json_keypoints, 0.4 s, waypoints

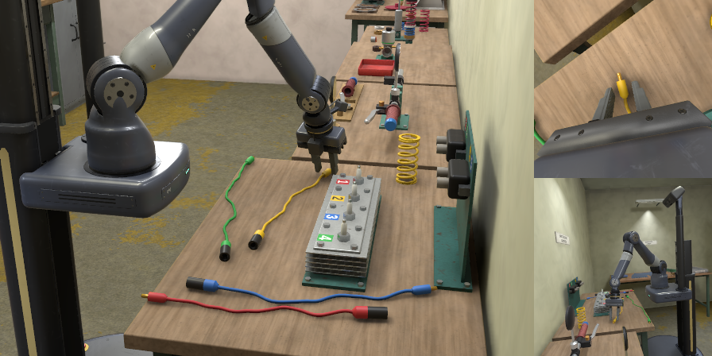R 466 306 24, 11 35 -93, 96 -28 0, 34. Base. Camera 673 -1360 659, -20 91 -37, 98 21 0
{"arm": {"points": [453.4, 263.1, 135.1, 440.4, 313.0, 23.5, 491.8, 298.1, 23.6]}, "base": [0.0, 0.0, 0.000]}

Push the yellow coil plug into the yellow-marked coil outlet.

{"arm": {"points": [452.8, 263.7, 127.0, 439.9, 313.7, 15.4, 491.3, 298.7, 15.6]}}
